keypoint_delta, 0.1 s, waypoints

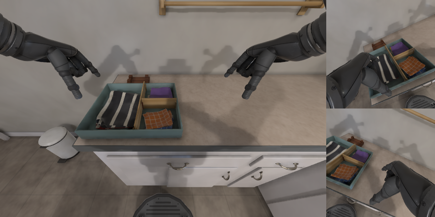R 212 164 282, -32 95 0, 0 0 100, 69, tips 15 -11 123, 15 103 125, 6 44 74, -10 40 66, -21 39 59. L -218 164 281, 32 95 1, 0 0 -100, 70, tips 15 11 123, 15 -104 124, 7 -44 75, -10 -40 66, -21 -39 59. Base. Head 0 42. Camera 436, 0 69 72, 100 0 0

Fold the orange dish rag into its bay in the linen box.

R504495497504501494503502503t500499499i500503499m500500500r500501499l500500500 L495496496499500496499500505t500501499i500498499m500500499r500500499l500500500 B500501500 E500496
